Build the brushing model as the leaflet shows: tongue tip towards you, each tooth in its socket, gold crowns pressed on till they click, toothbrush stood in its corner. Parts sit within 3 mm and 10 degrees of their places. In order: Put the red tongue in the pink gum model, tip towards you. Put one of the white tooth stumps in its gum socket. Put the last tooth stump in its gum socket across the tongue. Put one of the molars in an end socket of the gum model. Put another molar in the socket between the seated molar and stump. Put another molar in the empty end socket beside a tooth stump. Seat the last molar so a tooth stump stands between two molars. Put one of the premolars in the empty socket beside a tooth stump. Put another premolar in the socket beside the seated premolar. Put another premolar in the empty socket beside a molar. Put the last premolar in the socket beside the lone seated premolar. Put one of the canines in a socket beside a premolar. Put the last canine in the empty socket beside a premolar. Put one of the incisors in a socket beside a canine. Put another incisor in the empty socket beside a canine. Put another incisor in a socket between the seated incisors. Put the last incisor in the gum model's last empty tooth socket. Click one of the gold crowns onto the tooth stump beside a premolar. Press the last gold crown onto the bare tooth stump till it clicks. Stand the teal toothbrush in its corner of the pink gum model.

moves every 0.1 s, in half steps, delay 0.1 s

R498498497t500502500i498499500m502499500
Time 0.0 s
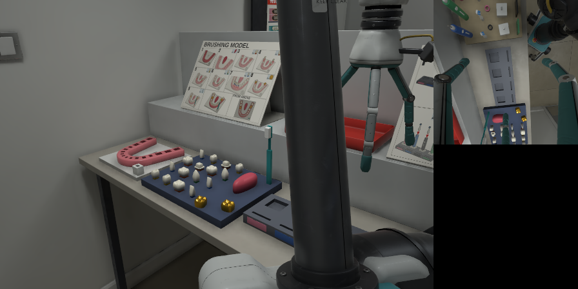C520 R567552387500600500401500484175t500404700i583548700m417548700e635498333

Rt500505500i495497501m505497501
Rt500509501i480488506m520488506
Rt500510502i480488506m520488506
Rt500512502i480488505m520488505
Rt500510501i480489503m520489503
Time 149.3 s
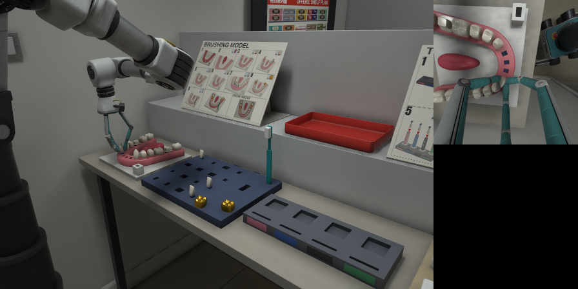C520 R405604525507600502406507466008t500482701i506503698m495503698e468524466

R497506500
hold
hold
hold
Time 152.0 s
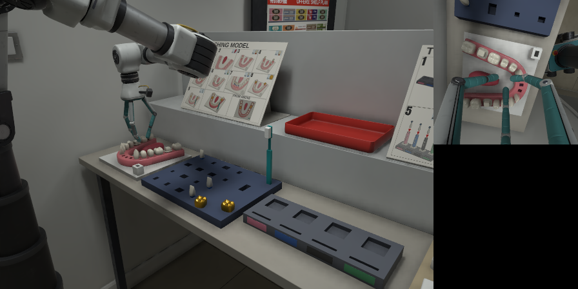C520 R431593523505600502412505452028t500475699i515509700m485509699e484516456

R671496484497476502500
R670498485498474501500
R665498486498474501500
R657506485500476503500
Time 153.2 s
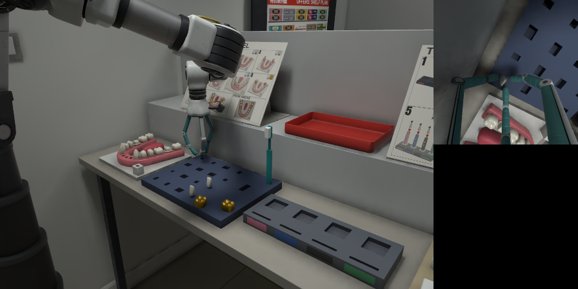C520 R482608519500600500431500428028t500475699i515509700m485509699e499511434

R496502498
hold
hold
hold
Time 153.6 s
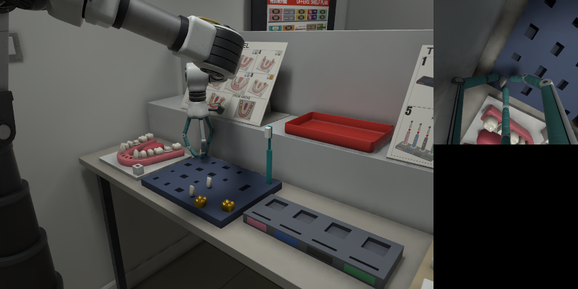C520 R482609518500600500431500428028t500475699i515509700m485509699e499511434

Rt500502501i494496498m505497499
hold
Rt500502501m505497499
Rt500504500i495497499m505497499
Rt500504500m505497499
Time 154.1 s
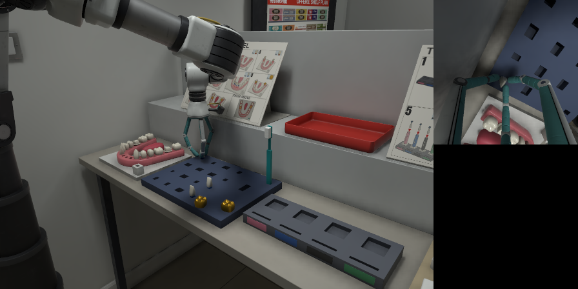C520 R482609518500600500431500428018t500477700i510506698m490506698e499511434

Rt500505500i496498499m505497499
Rt500505500i496497499m505497499
Rt500505499i496497499m505497498
Rt500507498m505496498
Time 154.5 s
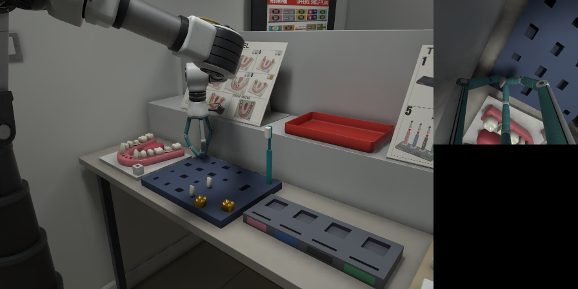C520 R482609518500600500431500428009t500481701i506504697m494504698e499511434

Rt500508498i496497499m506496498
Ri495496499m506495498
Ri495495498
Rt500508498m505494497
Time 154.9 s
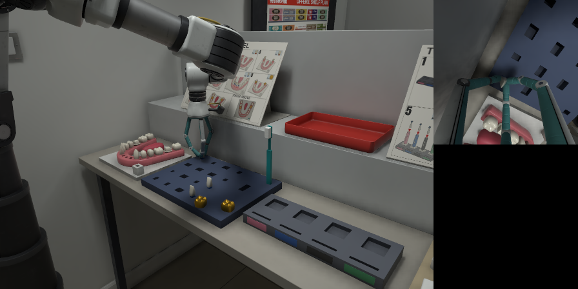C520 R482609519500600500431500428008t500482700i506504698m495504698e499511434

hold
R497490500
R497474500
R497450500500498500500e512474496
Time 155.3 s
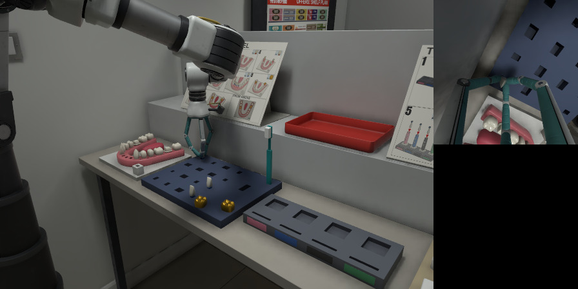C520 R482609519500600500431500428008t500482700i506504698m495503698e499511434

R493424497502492499500
R472408496502486499500
R435406493502482499500
R394420490502478499500
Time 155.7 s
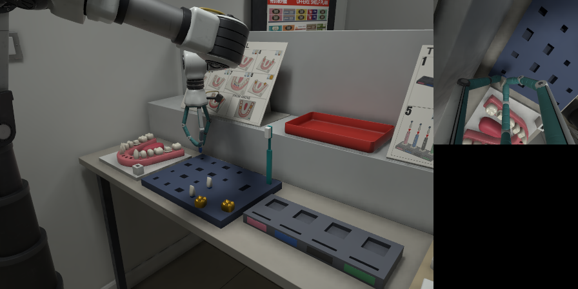C520 R479597518500600501435501424008t500482700i506504698m495503698e501506433

R359448489502478499500
R337474487502476499500
R326490485502476499500
R326496485503476498500
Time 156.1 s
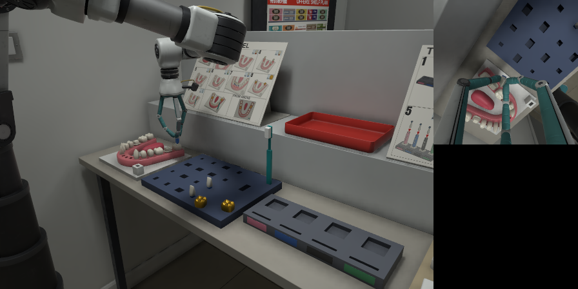C520 R457589517501600503445503416008t500482700i506504698m495503698e500505437

R328498484503476498500
R341504485502476499500
R359514486502476499500
R391530490502476499500
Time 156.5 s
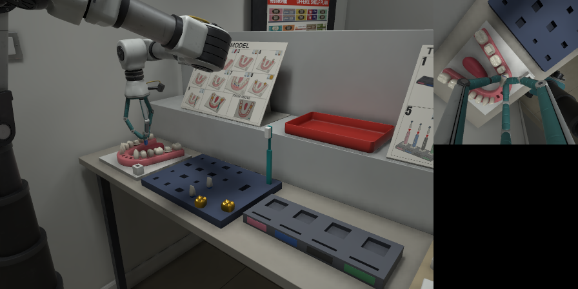C520 R429589514502600505458505410008t500482700i506504698m495503698e492511448

R427546491504476499500
R461552494504480499500
R482546496
R493532497
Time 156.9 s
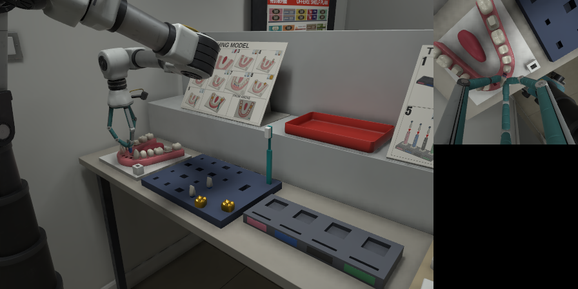C520 R418597513502600506469507405008t500482700i506504698m495503698e486516454

hold
hold
hold
hold
R497500500
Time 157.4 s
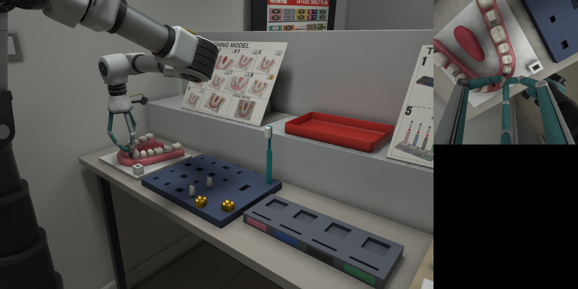C520 R417600513502600507470507405008t500482700i506504698m495503698e485517453

R497502500
R498506497
R498508497
R498510497
R497512500
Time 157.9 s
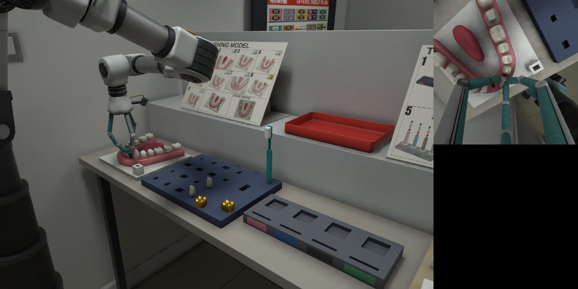C520 R417601513502600507470507405008t500482700i506504698m495503698e485518453

R497512500
R497512500
R498512497
R498512497
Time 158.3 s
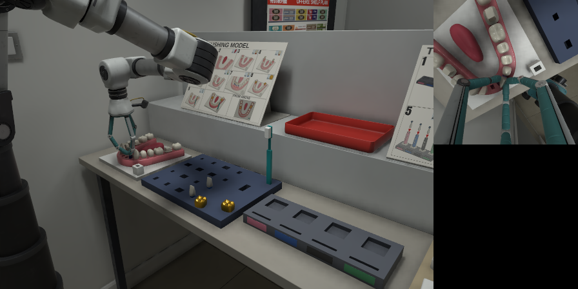C520 R417603513502600507470507405008t500482700i506504698m495503698e484519453

R497512500
R497512500e500498503
R497508500
hold
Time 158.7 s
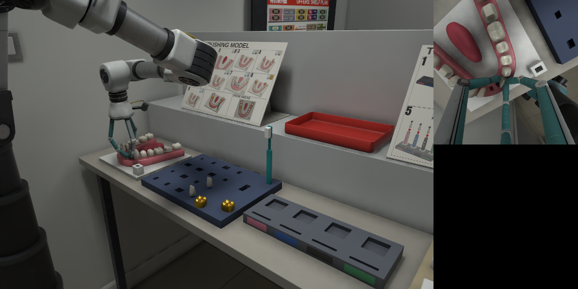C520 R417606513502600507470507405008t500482700i506503698m495503698e484520453

hold
hold
Rt500498499i503502499m497502499
hold
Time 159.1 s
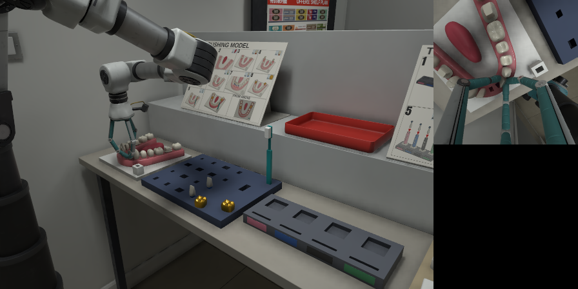C520 R417606513502600507470507405008t500482700i506503698m495503698e484519453

Rt500498499
Rt500497500i503502500m497502500
Rt500495501i505502501m495502501
Rt500495500i506503502m494503502
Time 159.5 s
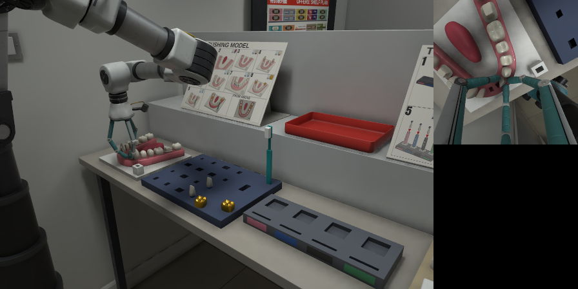C520 R417606513502600507470507405016t500479700i510506697m491506697e484519453

Rt500497500m495502502
hold
Rm498501501
Rt500501500
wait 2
R497484500
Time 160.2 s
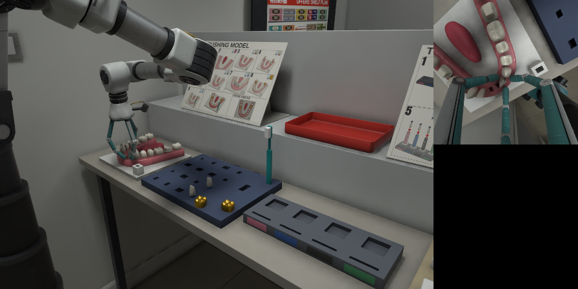C520 R417606513502600507470507405026t500476700i515508699m485509699e484519453

R499466498
R504442495499502498500
R515426487499506498500
R546432464498512501500
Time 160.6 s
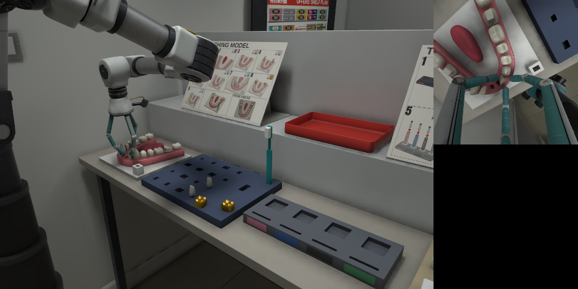C520 R418600513502600507470507405026t500476700i515508699m485509699e485517453

R581450441498516501500
R610470417497520502500
R628484407497520502500
R633494401497522502500
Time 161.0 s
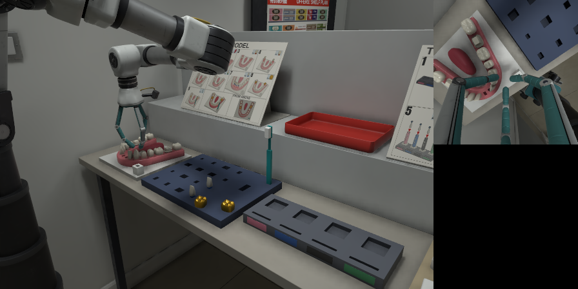C520 R432593503502600506461506408026t500476700i515508699m485509699e495512443

R636496401496522501500
R635496400496522501500
R636496401496520501500
R635496400496520501500
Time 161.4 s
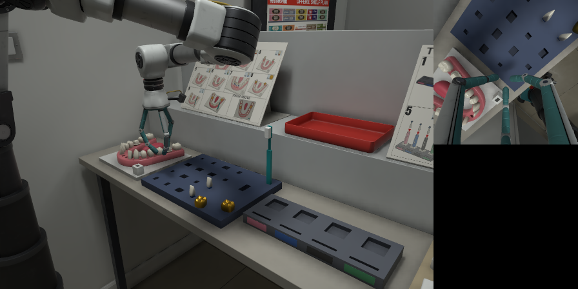C520 R455592487501600504450504414026t500476700i515508699m485509699e507503419

R636496401498522501500
R632500402497522500500
R625506410497522500500
R599530428496522501500
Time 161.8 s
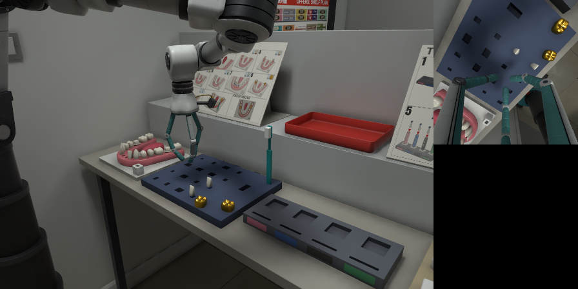C520 R478593471501600502440502420026t500476700i515508699m485509699e511491395

R571556448497520502500
R539570472498514501500
R517570485
R503556493
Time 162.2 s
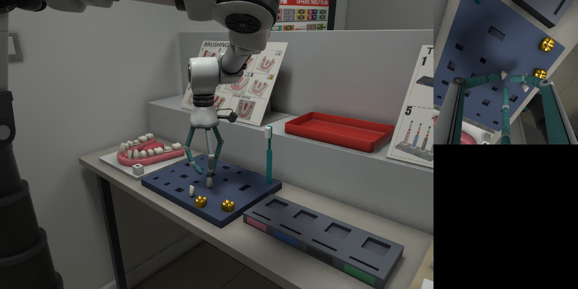C520 R490602462500600500432500427026t500476700i515508699m485509699e511486386

R499540498
R496524498
hold
hold
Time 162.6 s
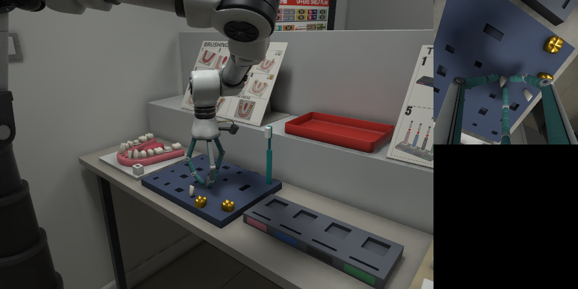C520 R490609462500600500431500427026t500476700i515508699m485509699e510490388

hold
hold
Rt500503501i495497499m505497499
hold
Rt500504500i495497499m505497499
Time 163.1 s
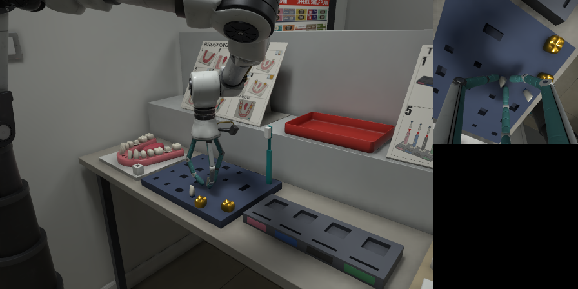C520 R490609462500600500431500427022t500477700i513507699m487508699e510490388

Rt500505499i495497499m505497499
Rt500506499i495497499m505497499
Ri495497499m505497499
Rt500504500i495497499m505497499
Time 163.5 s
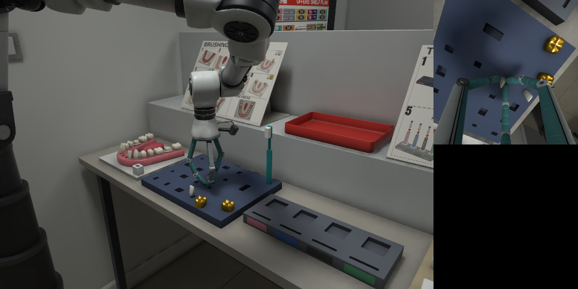C520 R490609462500600500431500427011t500482700i507504698m492504698e510490388

Rt500505500m506497498
Ri495497498m506496497
Rt500507498i494496497
Rt500508498i494495497m506495497
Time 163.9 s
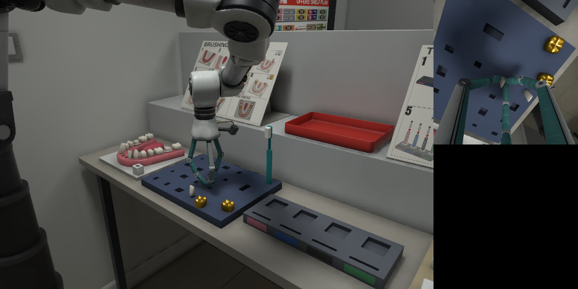C520 R490609462500600500431500427008t500483701i506504698m494504698e510490388

Rm505495498
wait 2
R497484500
R497468500
R496442501500502500500
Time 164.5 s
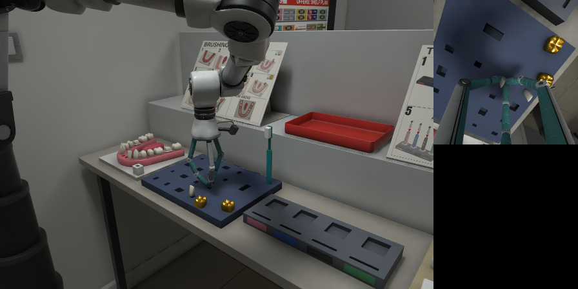C520 R490608462500600500431500427007t500483701i505504697m494504698e510490388

R491422504
R468408521500504497500
R441410538500504497500e504492519
R407432563500506497500e505520561
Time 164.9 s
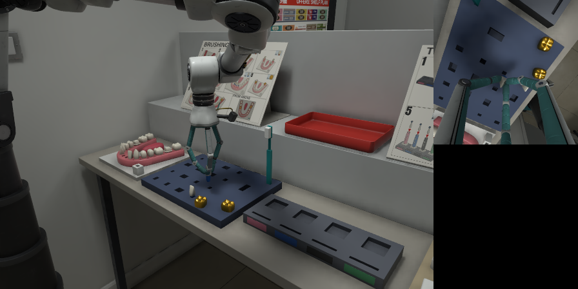C520 R489597463501600501430501428007t500483701i505504697m494504698e511486386

R384458579500506497500
R368480591
R365490596502506499500
R362496595502506499500
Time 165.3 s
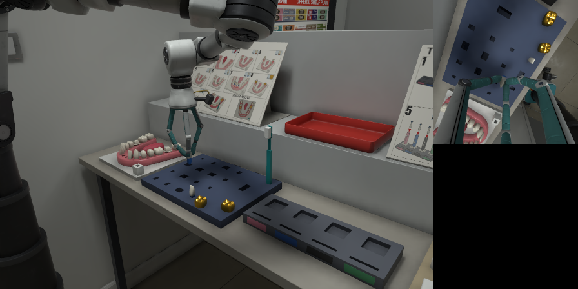C520 R472589475502600501428502431007t500483701i505504697m494504698e511492399

R362498595502506499500
R361498594502506499500
R361496594503506498500e440554645
R362496595503506498500
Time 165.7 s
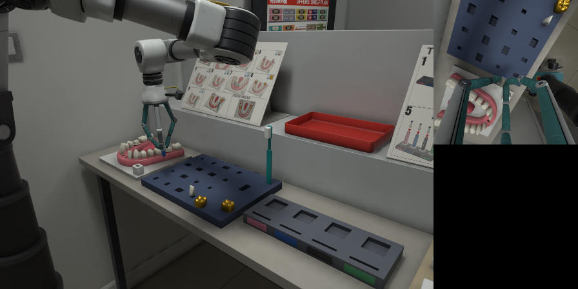C520 R449589491502600501426503433007t500483701i505504697m494504698e505505424

R362498593503504498500
R367498592503504498500
R373500584503506498500
R388510574503506498500
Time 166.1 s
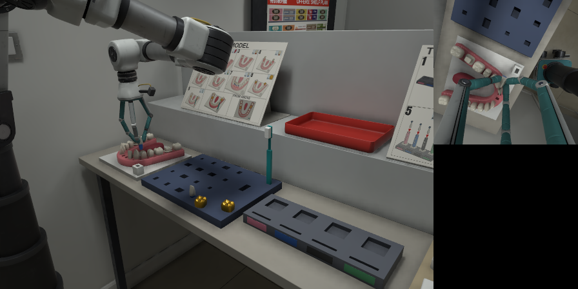C520 R427589507504600502424505435007t500483701i505504697m494504698e492513448

R406522561503506498500
R433538544503504498500
R457548526503504498500
R479546512
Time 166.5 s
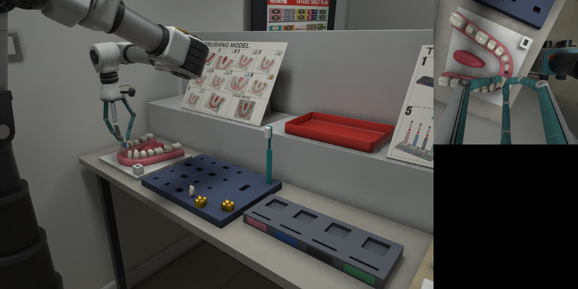C520 R410592518506600503422506438007t500483701i505504697m494504698e477517462

R491536504503502500500
R497522500
hold
hold
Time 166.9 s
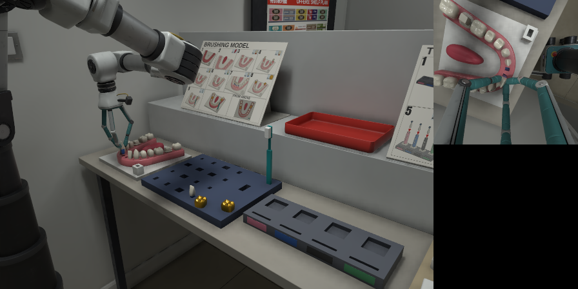C520 R408599520506600504421507439007t500483701i505504697m494504698e474521463

hold
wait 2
R496500498
R496504498
R496508498
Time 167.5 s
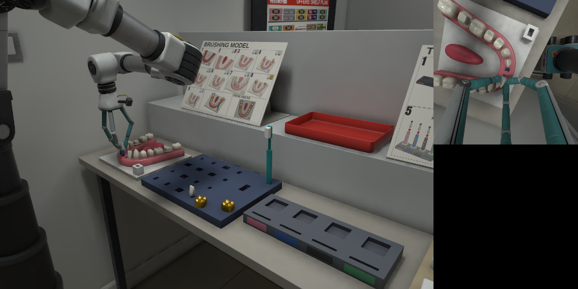C520 R408600520506600505421507439007t500483701i505504697m494504698e474521463

R498510497
R499512498
R499512498
R497514500
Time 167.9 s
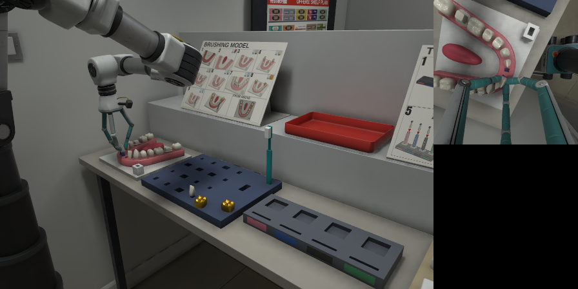C520 R408602520506600504421507439007t500483701i505504697m494504698e474522462

R496512498
R496512498
R497512500
R497510500
